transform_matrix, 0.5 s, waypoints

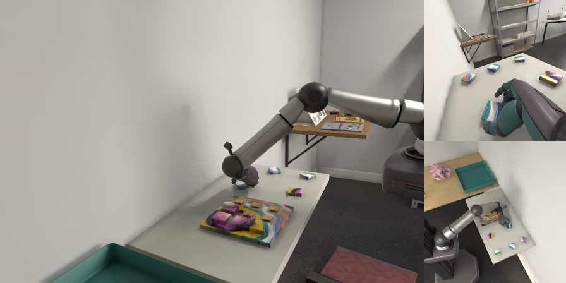R 659 174 33, 66 -30 -69, -41 -91 0, 39, tips 15 10 124, 15 84 125, 6 44 74, -10 41 66, -21 39 59. Camera -71 1071 524, 68 -68 -26, -72 -69 -6
matrix: 0.630 -0.414 0.657 0.659 -0.290 -0.910 -0.296 0.174 0.720 -0.003 -0.693 0.033; gripper: 0.039; thumb: 0.015 0.010 0.124; index: 0.015 0.084 0.125; middle: 0.006 0.044 0.074; ring: -0.010 0.041 0.066; little: -0.021 0.039 0.059

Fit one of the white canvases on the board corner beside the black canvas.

matrix: 0.631 -0.412 0.657 0.659 -0.289 -0.911 -0.294 0.174 0.720 -0.005 -0.694 0.018; gripper: 0.040; thumb: 0.015 0.009 0.124; ring: -0.010 0.041 0.065; little: -0.022 0.039 0.059
